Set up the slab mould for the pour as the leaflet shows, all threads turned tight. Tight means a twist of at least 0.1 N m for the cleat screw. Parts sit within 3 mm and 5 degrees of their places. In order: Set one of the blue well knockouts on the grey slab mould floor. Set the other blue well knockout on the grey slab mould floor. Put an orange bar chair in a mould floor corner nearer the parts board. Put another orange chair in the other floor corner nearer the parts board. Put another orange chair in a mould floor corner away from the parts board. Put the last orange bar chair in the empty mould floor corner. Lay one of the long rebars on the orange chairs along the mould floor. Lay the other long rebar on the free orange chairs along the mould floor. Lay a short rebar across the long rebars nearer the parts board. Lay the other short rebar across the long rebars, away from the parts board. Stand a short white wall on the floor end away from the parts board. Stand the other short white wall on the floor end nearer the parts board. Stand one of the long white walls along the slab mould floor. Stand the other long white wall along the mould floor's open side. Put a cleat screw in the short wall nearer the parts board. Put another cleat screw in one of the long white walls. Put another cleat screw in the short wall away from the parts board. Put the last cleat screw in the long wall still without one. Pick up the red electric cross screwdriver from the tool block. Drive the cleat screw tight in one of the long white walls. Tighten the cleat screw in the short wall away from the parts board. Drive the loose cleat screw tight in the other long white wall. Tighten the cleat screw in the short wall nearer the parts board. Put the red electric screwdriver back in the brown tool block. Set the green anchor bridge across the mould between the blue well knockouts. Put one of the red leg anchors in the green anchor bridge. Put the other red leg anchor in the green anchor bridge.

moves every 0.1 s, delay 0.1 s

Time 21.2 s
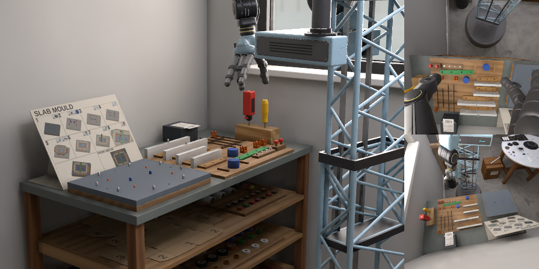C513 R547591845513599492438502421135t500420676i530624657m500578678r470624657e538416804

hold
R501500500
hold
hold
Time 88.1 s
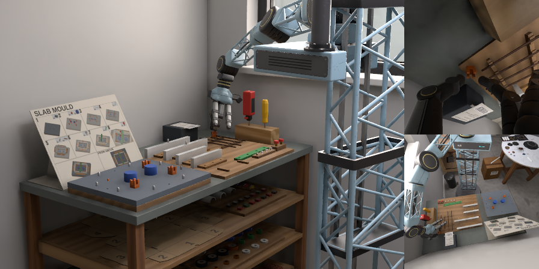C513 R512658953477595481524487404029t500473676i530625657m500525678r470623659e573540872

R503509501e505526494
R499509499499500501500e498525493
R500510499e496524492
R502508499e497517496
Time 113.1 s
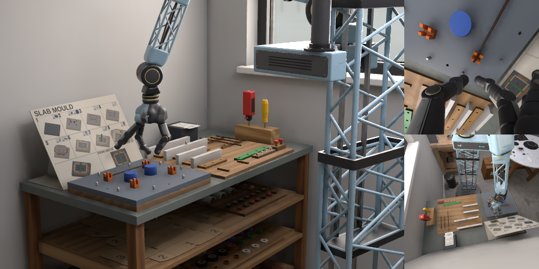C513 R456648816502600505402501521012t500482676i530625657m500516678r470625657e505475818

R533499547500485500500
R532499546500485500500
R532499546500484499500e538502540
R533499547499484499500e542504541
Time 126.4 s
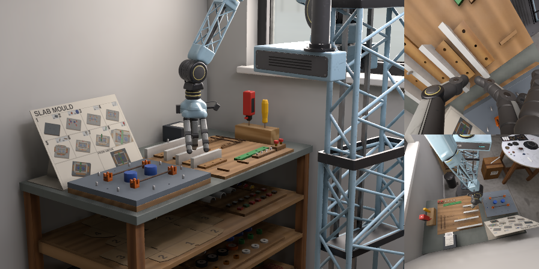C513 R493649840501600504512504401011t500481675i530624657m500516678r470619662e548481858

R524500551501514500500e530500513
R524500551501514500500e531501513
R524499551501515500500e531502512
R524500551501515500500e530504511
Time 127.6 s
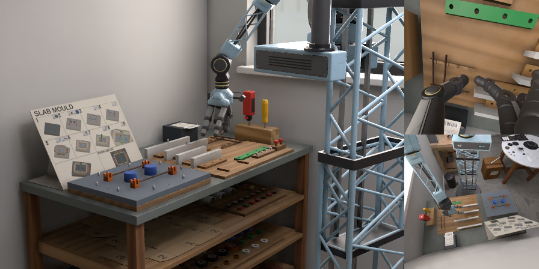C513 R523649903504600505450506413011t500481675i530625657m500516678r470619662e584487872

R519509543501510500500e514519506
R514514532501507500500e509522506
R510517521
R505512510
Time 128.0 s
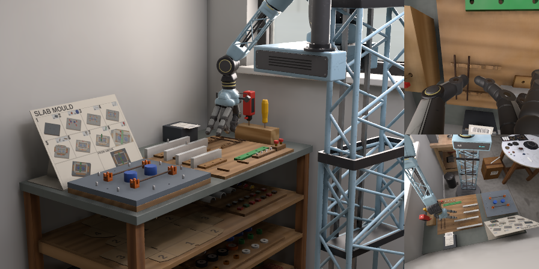C513 R530653918504600505439506421011t500481675i530625657m500516678r470619662e591496874

hold
R500499500
hold
R500502500
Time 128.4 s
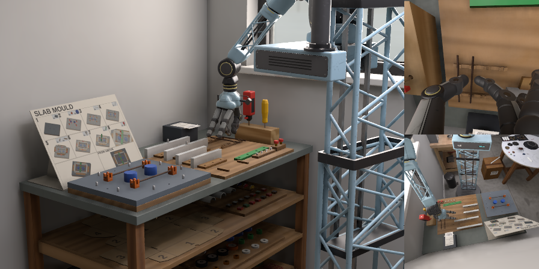C513 R531655920504600506439507421011t500481675i530624657m500516678r470619662e592499875

R499511500
R499520499
R499524499
R500521500
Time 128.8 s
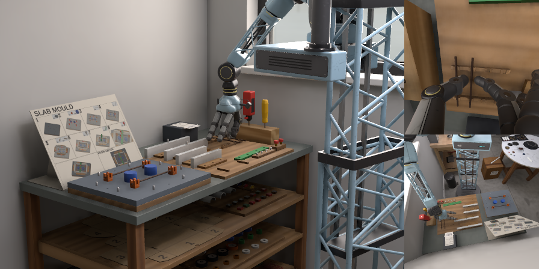C513 R530661920504600505439507421011t500481675i530625657m500516678r470619662e591502875

R501513500
hold
Rt500501501m500500501
Rt500504501m500496501
hold
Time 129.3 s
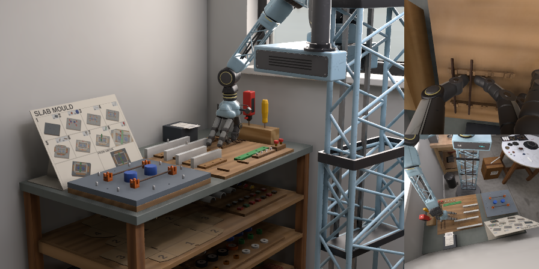C513 R530665920504600505440507421011t500481676i530624657m500515677r470619662e589506876

Rt500506500m500496501
Rt500501499m500495500
Rm500495500
Rt500505498m500495498
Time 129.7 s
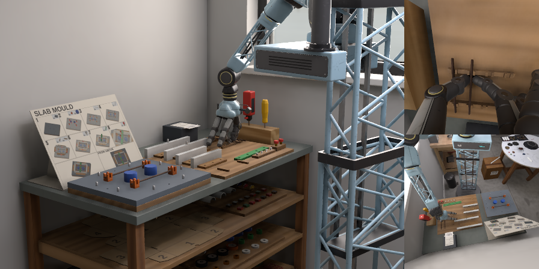C513 R530665920504600506439507421004t500485677i530624657m500512678r470619662e589506876

Rt500512496i500494505m500487494r500503498
Rt500518493i500493506m500478489r500499501
Rt500519492i500492506m500476488r500494504
R500499500i500492506m500476487r500491507
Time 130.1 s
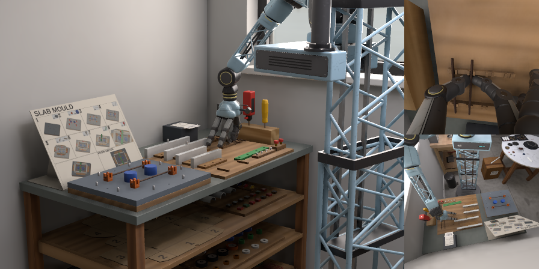C513 R530665920504600506439507421000t500486676i530620660m500510678r470620661e589506876

R500491500t500517492i500492506r500492506
R500483500i500492505r500492505
R500477500i500492505m500475487r500495503
R500480499i500492505r500496503
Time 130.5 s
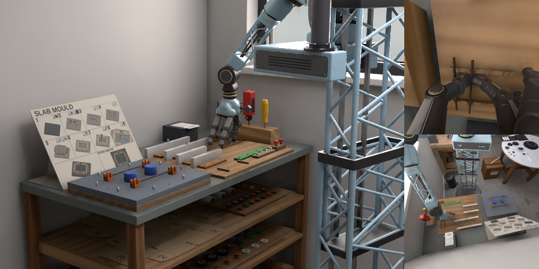C513 R530662920504600506439507421000t500487676i530611667m500510678r470610669e589503876

R500488500i500492505r500494503e505492499
R500496500i500492505r500496503
Ri500492504r500501499
hold
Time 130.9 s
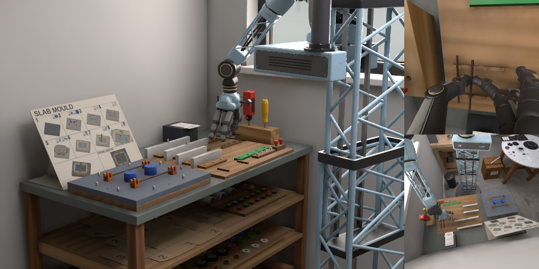C513 R531656920504600506439507421000t500487676i530601673m500510678r470602674e591499875

hold
Ri500498501
R499494498
R497484494
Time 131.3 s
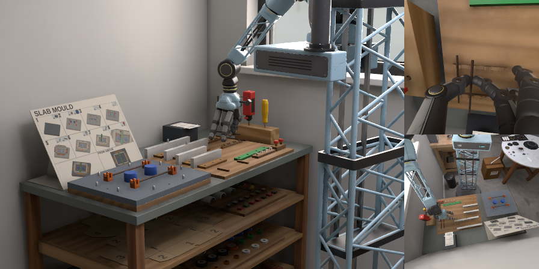C513 R530656920504600506439507421000t500487676i530596676m500510678r470603673e591499875

R491479482500500501500
R484485466499500502500
R478494453498500503500e488483495
R475498449498500503500e484484494
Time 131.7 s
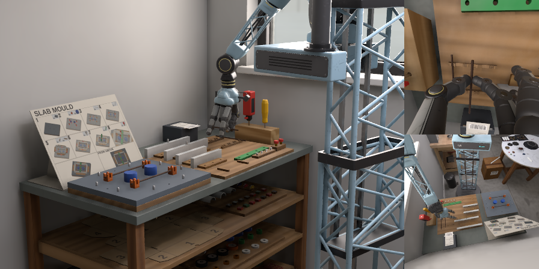C513 R527650913503600505439506421000t500487676i530595676m500510678r470603673e589492873

R475498448498500503500e480485493
R476499447498500503500e477486492
R476499447498500503500e475486491
R475499448498500503500e472486490
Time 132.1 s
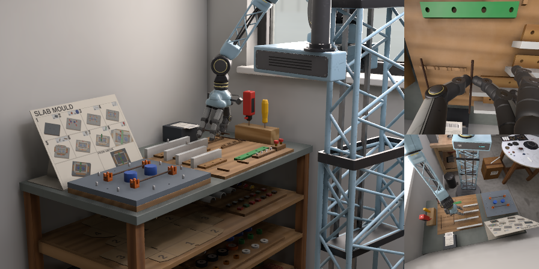C513 R517649892499600503439502421000t500487676i530595676m500510678r470603673e581485870

R475498448498500503500e471488489
R475499447498500503500
R476499446498500503500
R475498447498500503500
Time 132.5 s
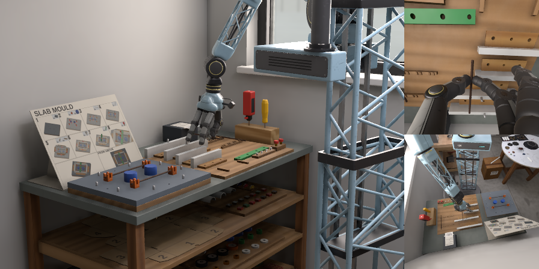C513 R507649870494600502439498421000t500487676i530595676m500510678r470603673e568479865

R476499447498500503500e463490482
R476499447498500503500e463492480
R476499447498500503500e461492477
R475499447498500503500
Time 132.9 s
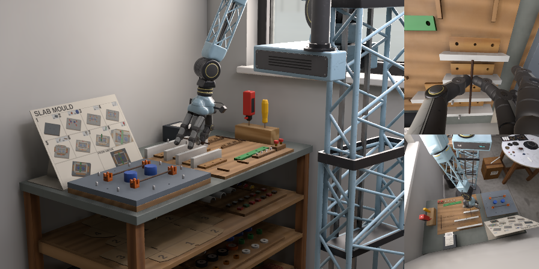C513 R497648849490600500439494421000t500487676i530595676m500510678r470603673e551474857

R476498447498500503500
R476498448497500503500
R476498448498500504500e492513501
R476499448498500504500e494520505
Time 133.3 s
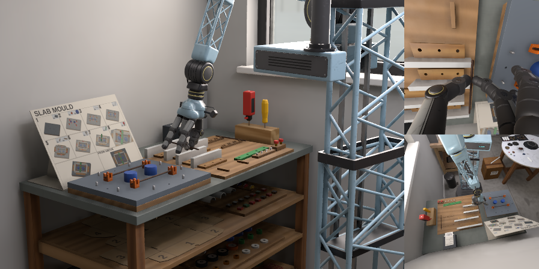C513 R487648827486599497439489422000t500487676i530595676m500510678r470603673e538473849

R476499448498500504500e492520504
R476498449498500503500e488520500
R477500449498500503500e486522499
R477502451498500503500e484524497
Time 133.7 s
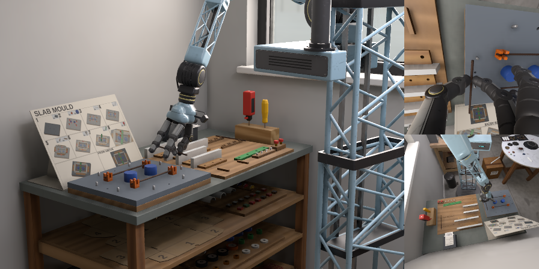C513 R477648806482598495439485422000t500487676i530595676m500510678r470603673e534481850

R482508462499500503500e486526499
R490516478499500502500e490528501
R496516492
R500509499
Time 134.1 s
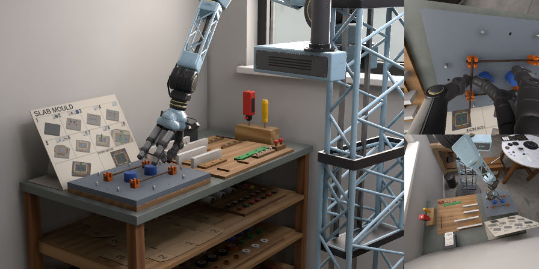C513 R469651790479597494440482422000t500487676i530595676m500510678r470603673e528491849

hold
hold
hold
R501501500498499497500e488487487
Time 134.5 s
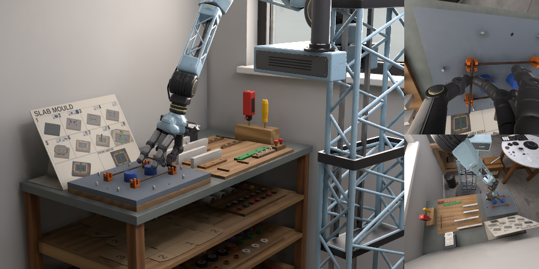C513 R469653790478597493440481422000t500487676i530595676m500510678r470603673e528493850

R500500500496498494500
R497498499495498493500e479476474
R497498499495498493500e489488486
R499498501495498493500e500500500
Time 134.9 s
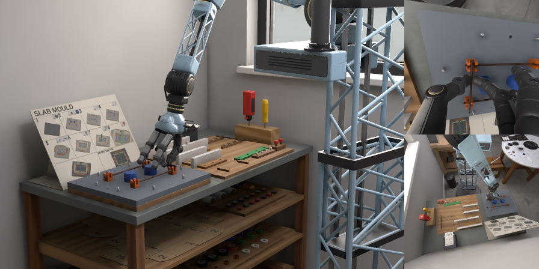C513 R469653790484598488440481422000t500487676i530595676m500510678r470603673e522487843

R500498501495498494500e510511513
R500499500496499496500
hold
hold
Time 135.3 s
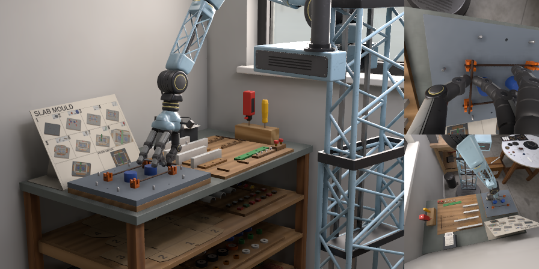C513 R469653790493598482441481422000t500487676i530595676m500510678r470603673e524489845

hold
R500503499502501502500
R501506498504502505500
R501507496504501505500t500516493m500474486
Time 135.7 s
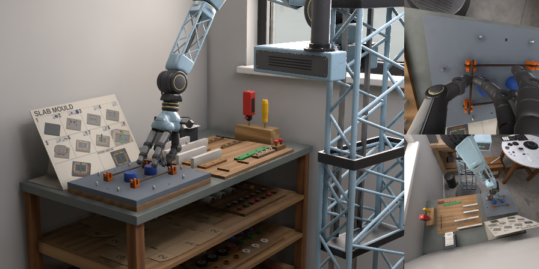C513 R469653790492598482440481422000t500487676i530595676m500510678r470603673e523489845

R501508497
R501508501e495505497
Re497503498
hold
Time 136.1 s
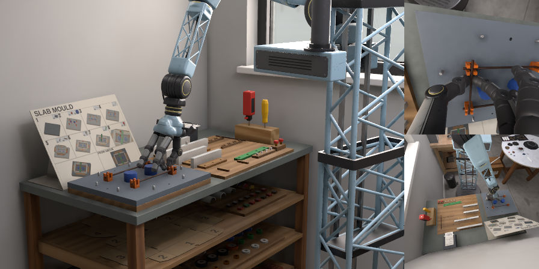C513 R469656789487598485440481422000t500487676i530595676m500510677r470603673e518487839

R500502499
hold
hold
hold
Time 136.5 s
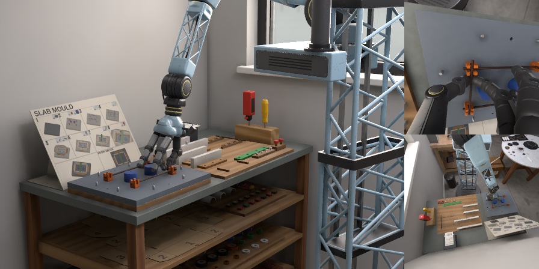C513 R469656789487598486440481422000t500487676i530595676m500510677r470603673e518487839

hold
Rt500511495m500481491r500503498
Rt500503499m500494498r500501499
Rt500499500m500500501r500501500
Rm500501500
Rt500499500
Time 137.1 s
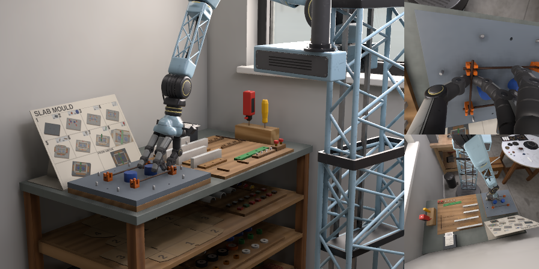C513 R469656789487598486440481422002t500486676i530595676m500511678r470601675e518487839

Rt500499500m500500499
Rt500497500i500504498m500503500r500502499
Rt500495500i500513493m500506500r500510494
Ri500517491r500512491
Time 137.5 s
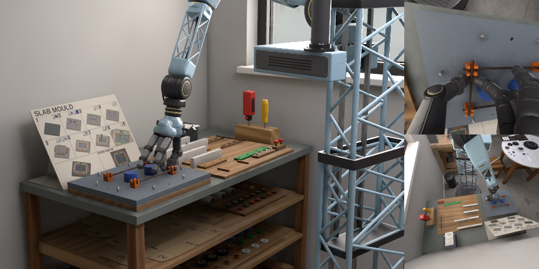C513 R469657789488598486440481422005t500484676i530595676m500512678r470604673e517488839

Ri500516490m500503500r500512491
Rt500499500i500515489r500508494
Ri500512490
Ri500509492r500505496
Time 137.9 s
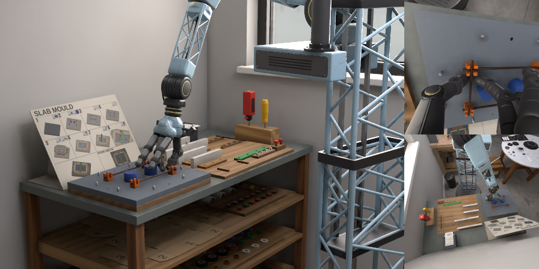C513 R469657789488598486440481422014t500480676i530615665m500517678r470614666e517488839

Ri500505496r500505496
Ri500503498r500505496
R500497501t500501500m500499500r500507494
R501487503
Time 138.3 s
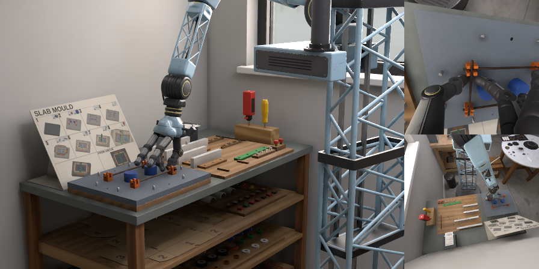C513 R469657789488598486440481422014t500480676i530624657m500517678r470620662e517488839

R504479510
R512483527501500499500
R519493543
R522499551501500499500e531497525
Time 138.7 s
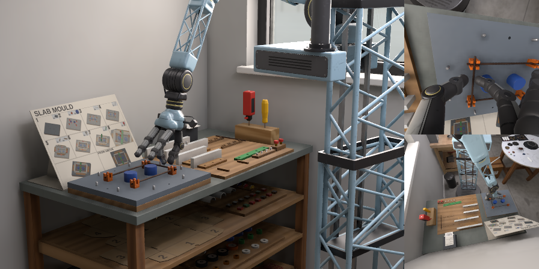C513 R471650794488598487440482422012t500481676i530625657m500517678r470624657e521481840

R522500554502500499500e535500528
R522500553502500498500e537502528
R522500553502500498500e538504527
R521500553e539504525
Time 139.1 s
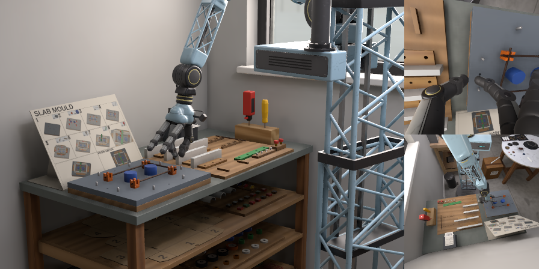C513 R480650815490599488440484421012t500481676i530625657m500516678r470625657e535480850

R522500553502500499500e540504524
R522500552502500498500e539506522
R522499552502500498500e539506520
R522500552502500499500e538507518
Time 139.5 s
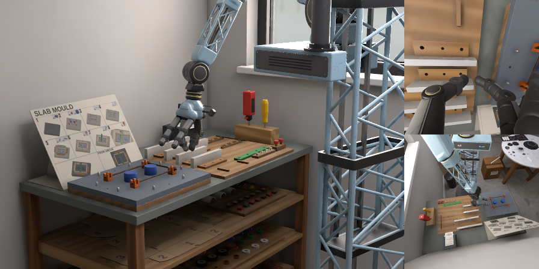C513 R490650839492599490440488421012t500481676i530625657m500516678r470625657e556483863

R522499553502500499500e537507516
R522500553502501498500e535508514
R522500552502500498500e533508512
R521500552502500499500e532509511
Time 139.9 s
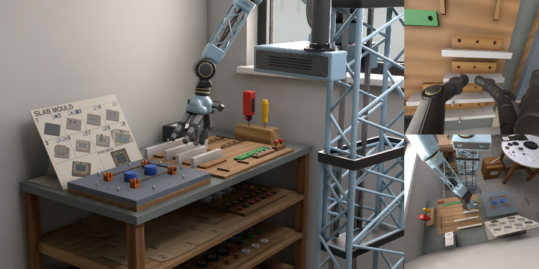C513 R498650858494599492440490421012t500481676i530625657m500516678r470625657e568486867

R522499553502500499500e531509510
R523500553502500499500e530511509
R522500552502500498500e526511507
R521499552e523511506
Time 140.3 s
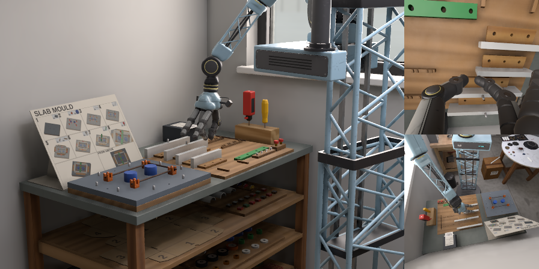C513 R507650879495600494440492420012t500481676i530625657m500516678r470625657e581490872

R521499552502500499500e521510505
R523500553503500499500e520513505
R523500552503500498500e519513504
R522499552e516515504
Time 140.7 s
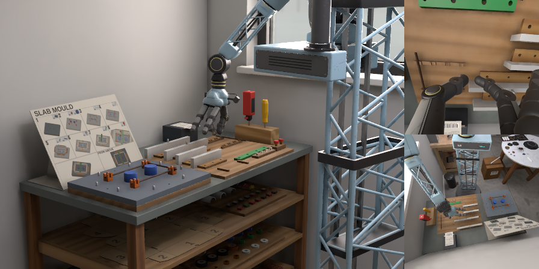C513 R516650901497600496440495420012t500481676i530625657m500516678r470625657e591495874

R522499552502501498500e514517504
R522500551
R521502547503500499500
R516506537
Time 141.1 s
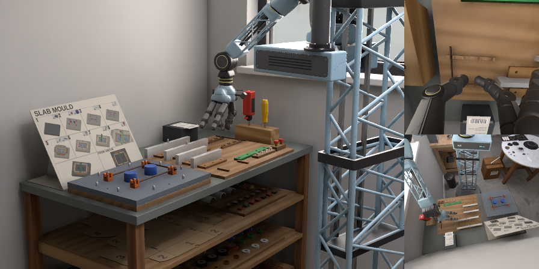C513 R525650922499600498440498420012t500481676i530625657m500516678r470625657e597503876

R510510524
R504508512501500499500
hold
hold
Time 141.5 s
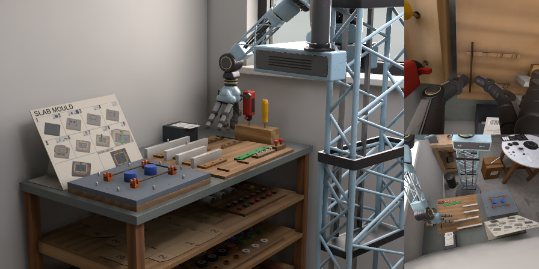C513 R530653933500600499440499420012t500481676i530625657m500516678r470625657e598509877

R500499499
hold
R499502501
R493508504
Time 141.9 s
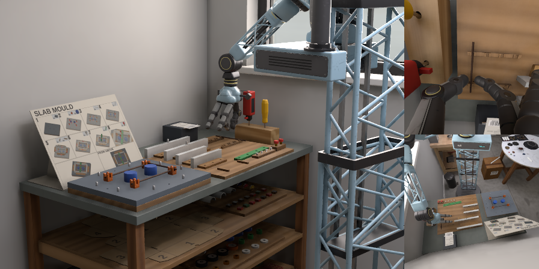C513 R530653933500600500440500420012t500481676i530625657m500516678r470625657e598509877

R488516507
R486521509
R488522508
R492520505
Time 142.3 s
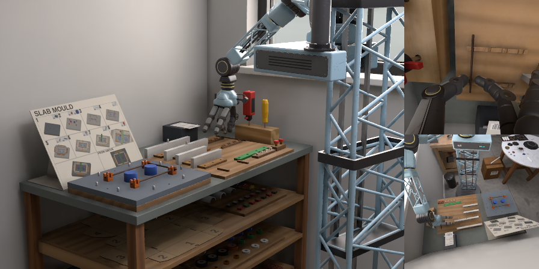C513 R526658936500600500440500420012t500481676i530625657m500516678r470625657e593516877

R496518502
R499511501e501513500
Re503505500
Rt500502500m500498500
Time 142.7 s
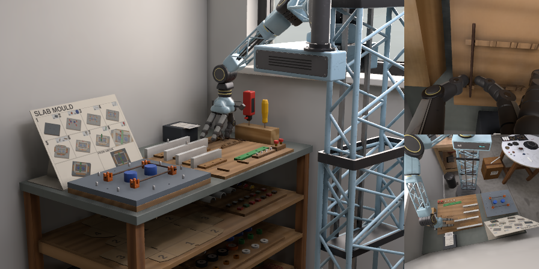C513 R523665938500600500440500420012t500481676i530625657m500516678r470625657e591524877

Rt500505500m500495500
R500501499
Rt500505500m500495500
Rt500505500m500495500
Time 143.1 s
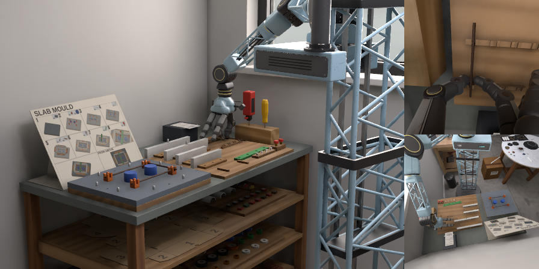C513 R523665938500600501440501420005t500484676i530625657m500513678r470625657e591523877

Rt500503499m500495498
Rt500509496i500496503m500486493r500497503
Rt500515492i500493506m500477487r500493506
R500499499t500517492i500493506m500476487r500491508
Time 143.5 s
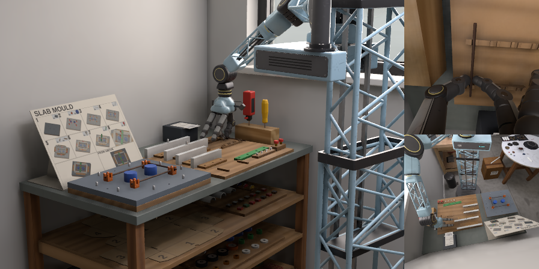C513 R523665938500600501440501420002t500486676i530624658m500511678r470624658e591523877

R500491499i500492506m500476487r500492506
R500482500i500492506m500476488r500492506
R500477500i500492506r500494505
R500480500i500492505
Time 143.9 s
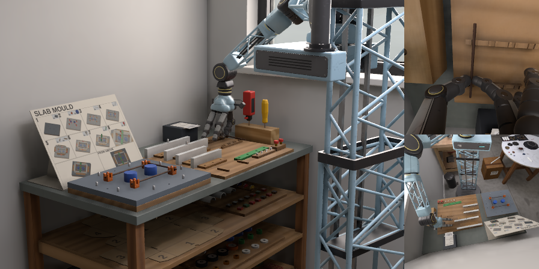C513 R523662937500600501440501420000t500487675i530614666m500510677r470611668e591520877

R500489500i500492505r500499500
Ri500494504r500498501
Ri500493504r500495503
Ri500495502r500494503
